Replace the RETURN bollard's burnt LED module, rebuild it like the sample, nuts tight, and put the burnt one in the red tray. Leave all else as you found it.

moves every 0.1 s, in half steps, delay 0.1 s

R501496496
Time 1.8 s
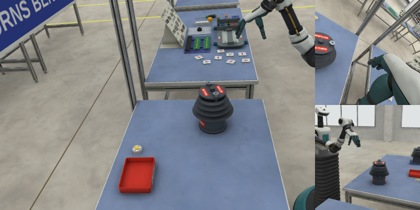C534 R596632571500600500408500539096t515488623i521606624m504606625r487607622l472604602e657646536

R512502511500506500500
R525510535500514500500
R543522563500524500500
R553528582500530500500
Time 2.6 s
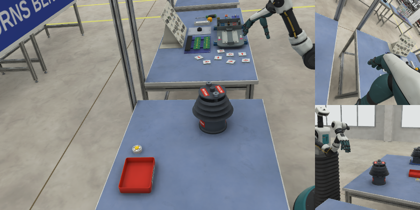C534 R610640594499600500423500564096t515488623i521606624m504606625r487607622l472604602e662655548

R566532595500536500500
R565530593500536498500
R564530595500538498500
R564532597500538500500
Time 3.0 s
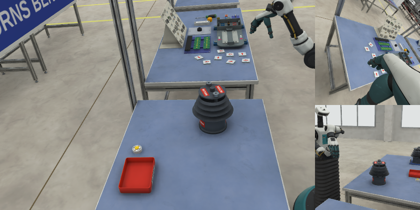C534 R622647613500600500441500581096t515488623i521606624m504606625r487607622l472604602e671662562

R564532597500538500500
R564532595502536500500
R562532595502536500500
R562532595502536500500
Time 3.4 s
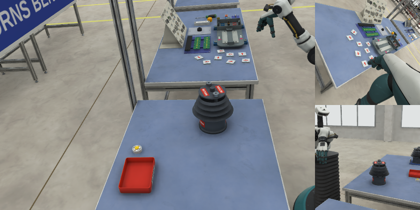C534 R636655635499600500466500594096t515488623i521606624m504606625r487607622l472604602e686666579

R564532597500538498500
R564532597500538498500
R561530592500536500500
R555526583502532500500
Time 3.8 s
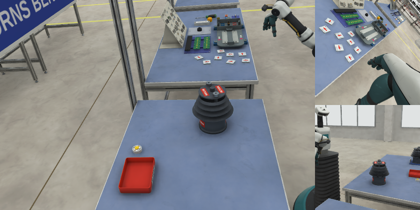C534 R648662655500600499491501600096t515488623i521606624m504606625r487607622l472604602e696664588

R546520568502526500500
R535516551502520500500
R522508530502512500500
R511502513
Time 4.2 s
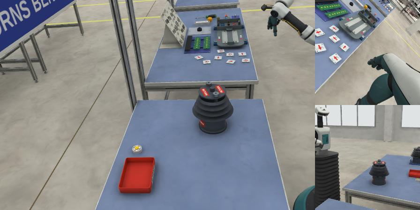C534 R656667666500600500506500600096t515488623i521606624m504606625r487607622l472604602e701662592

hold
hold
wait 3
R501492494
R502492492
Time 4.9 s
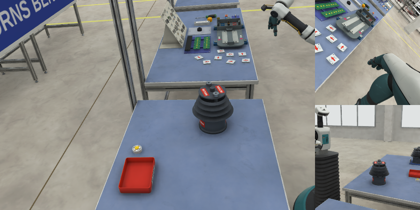C534 R656667667500600500506500600096t515488623i521606624m504606625r487607622l472604602e701662592

hold
hold
hold
B500500502
B500500508
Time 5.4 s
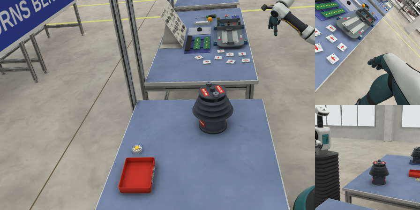C534 R656666666500600500506500600096t515488623i521606624m504606625r487607622l472604602e701662592

R500494498500502500500 B500500518
B499501529
B499501540
B498502551
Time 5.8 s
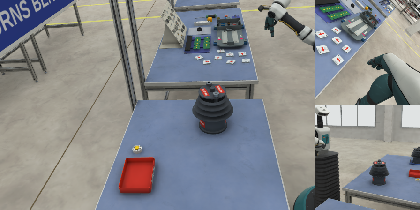C534 R648666663500600500502500600096t515488623i521606624m504606625r487607622l472604602e696662591

B498501560
B498502567
B498502574
B498502579
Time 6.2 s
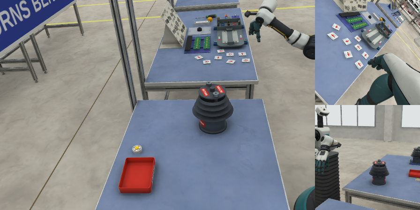C534 R616666645500600500484500599096t515488623i521606624m504606625r487607622l472604602e674662582

B498501583
R503496497 B498502584
B498502585
B498502582
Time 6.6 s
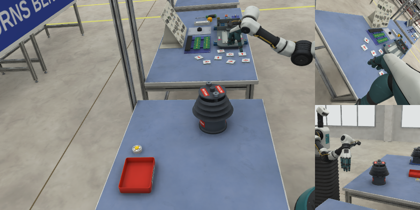C534 R586666619500600500464500593096t515488623i521606624m504606625r487607622l472604602e658662571

B498502580
B498502576
B498502571
B498501564
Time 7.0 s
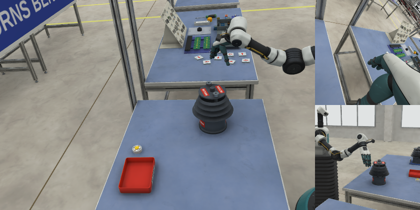C534 R560666583500600500444500583096t515488623i521606624m504606625r487607622l472604602e641662553

B499501555
B499501545
B499501534
B499501524
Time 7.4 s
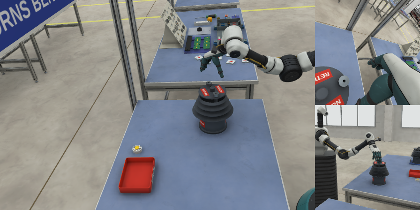C534 R547666555500600500431500572096t515488623i521606624m504606625r487607622l472604602e632662538

B500500512
hold
hold
hold
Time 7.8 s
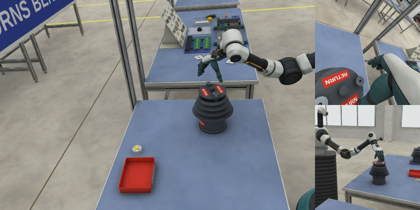C534 R544666547500600500428500569096t515488623i521606624m504606625r487607622l472604602e629662534

hold
hold
hold
Ri499500500m500491500r500498500
Ri497500500m500470494r500475500l501490505
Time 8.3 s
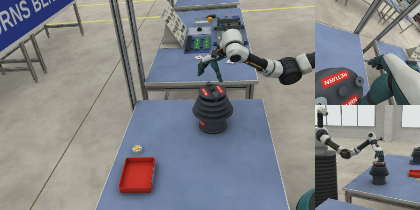C534 R544666547500600500428500569096t515488623i521606624m504604625r487606622l472604602e629662534

Ri495500500m501447474r501445484l504460505
Ri495500500m502449453r502441459l507438484
Rm502470457r502461446l506448457
Rr502487462l503475456
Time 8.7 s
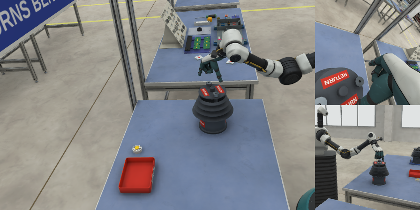C534 R544666547500600500428500569072t515488623i515605624m506545583r489542584l478542588e629662534

Rl500497475
Rm500499498r500500495l500500493
Rr500500498l501500498
Rl501500498
Rl501500498
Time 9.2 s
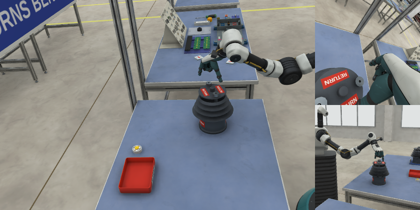C534 R544666547500600500428500569072t515488623i515605624m506543575r490540566l479538562e629662534

Rl500500498
hold
hold
Rl500501499
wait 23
R498516500t500502501i500496501
R494534501t500512502i500483502
R496540499t500512501i500483501
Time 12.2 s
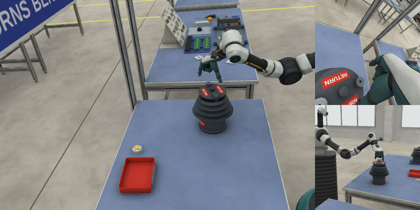C534 R544668547500600500428500569069t515489623i515603624m506543575r490540566l479539560e630662534

R500526500t500513500i500487500
R504514499t500508500i500489500
Ri500487500
Rt500503498i500487500
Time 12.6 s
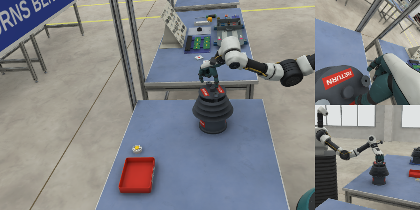C534 R543674547500600500428500569043t515504625i515581625m506543575r490540566l479539560e631665534

Rt500509500i500495500
Rt500511500i500497500
Rt500511500
Rt500510500i500498500
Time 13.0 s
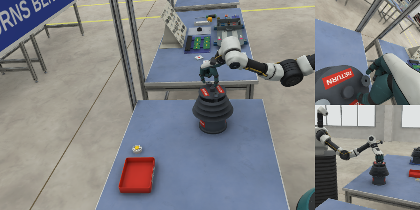C534 R543674547500600500428500569031t515513625i515574625m506543575r490540566l479539560e631665534

Rt500510499i501486498m500500499r500500499l500500499
Rt500503500i500499500m500501500r500501500l501500500
Rt500508499i500492499m500500498r500500499l500500499
Rt501514497i501487497m500500497r500500497l500500497
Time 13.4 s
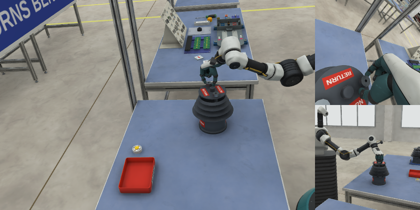C534 R543674547500600500428500569019t515522624i516568625m506544574r490540566l479539559e631665534

Rt502523494i503477493l501500497
Rm500500497r500500497
R503496497500496500500t501520494i503478493m500500497r500500497l501501498
R503496497500470500500m500500497l500500498
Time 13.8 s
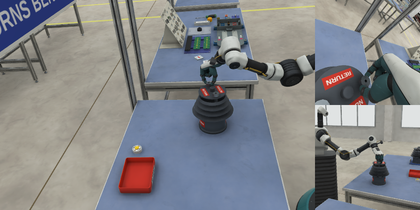C534 R543674547500600500428500569010t516528623i516564625m506543570r490540562l479539556e631665535

R504498499500442500500i504478492m500500497r500500497l500500498
R504500499500426500500m500500497r500500497l500500498
R504500499500422500500
R504500499498422500500m500500497r500501498l500501498
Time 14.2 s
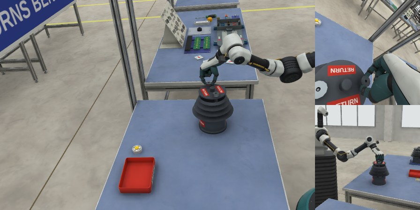C534 R543674547500600501405500531010t515529623i517564625m506543566r490540559l479540553e636666547

R504502499498422500500
R504500499498422500500
R504500499500420500500t503520494m500501499r499501499l500501499
R504498499500422500500
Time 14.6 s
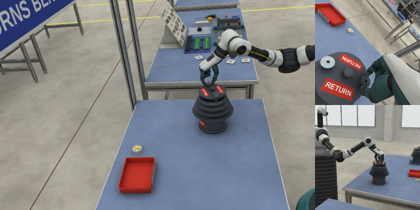C534 R543674547500600500401500486010t514529623i517564625m506543564r491541558l479541552e638662558

R502496499498422500500
R502496500499422498500t504520493m500501499r500501499
R502496500498426500500
R502496499500450500500
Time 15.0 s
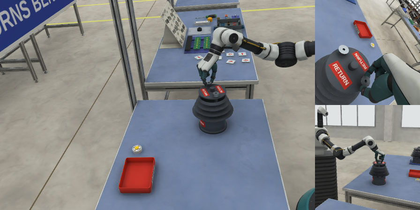C534 R543674547500600500421500438011t515528624i517564625m506545563r490542556l478542551e635655560

hold
hold
hold
R504496499500506500500t502511497i501489497
R504496499500516500500t500499500i500499500
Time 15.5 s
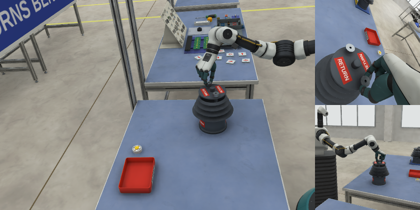C534 R543674547500600500432500427011t516528623i517564625m506545562r490542556l478542551e632651556

R504496499500546500500t500498500i500502500
R504496499502574500500t500496500i500504500
R504496499502594500500t501495500i500506500m500499503r500499502l500499501
R504496499500602502500t500495500i499506500m500499506r500497503l500498504
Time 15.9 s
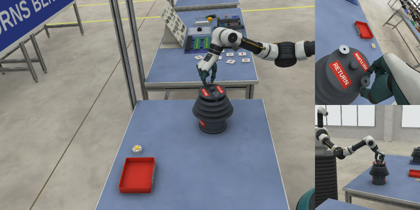C534 R543674547501600501411501455016t515525624i517567625m506545562r490542556l478542551e637658560

R503496497500608502500r500499506l500499503
R503496497500610500500t500499501i499502500m500500506r500499504l501499506
R503496497500610500500m500500506r500500503
R502498499500610500500r500500502l501499504
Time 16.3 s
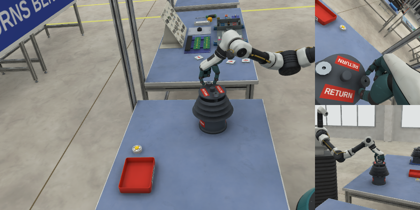C534 R543674547500600500401500516022t515521624i516572625m506544569r490540561l478540555e637664552

R503498497500610498500m500500503r500500502
R505496497500610498500r500500502
R505494497502604499500t499500500r500500502
R505496497502598499500r500500502
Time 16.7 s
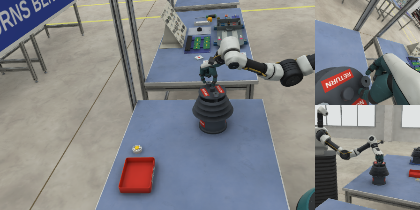C534 R543674547499600499438501578022t516521625i516572625m506544574r490540564l479539559e630663531

R505496497502580499500
R505496497500548498500
hold
R504496499500502500500
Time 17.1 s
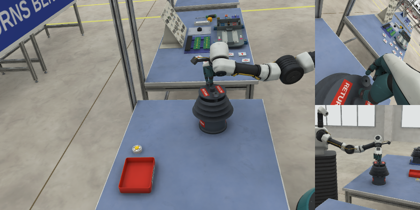C534 R543674547500600500487500599022t515521625i516572625m506544574r490540566l479539559e623651520

hold
Rt500504500i499498500
Rt500506500i499496500
hold
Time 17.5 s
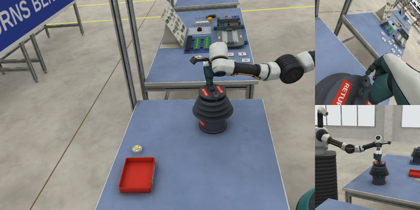C534 R543674547500600500488500599021t515522625i515572625m506544574r490540566l479539559e623651519

Rt500505500i500496500
Rt500505500i500496500
Ri500496500
Rt500502499i500498499
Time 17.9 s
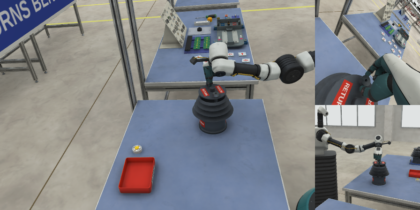C534 R543674547500600500488500599013t515528625i515568625m506544574r490540566l479539559e623651519

Rt500507498i501493498m500500499r500501499l500500499
R504496501t501512496i502488497m500500497r500500497l500500497
Rt501514496i502487497l501500497
R504494501500498500500t501514496i502487497m500500497r500500497
R502494500500472500500m500500497r500500497l501501497
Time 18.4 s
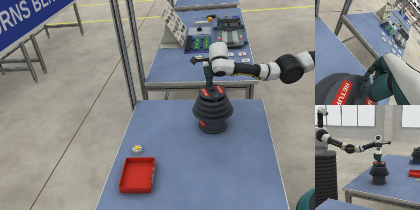C534 R543674547500600500488500599011t515529624i515566625m507544571r490540563l479539557e623651519

R502496500500440500500m500500497
R504496501500414502500m500500497r500500497
R504496501500400502500m500500497r500500497l500500498
R502496500500392500500
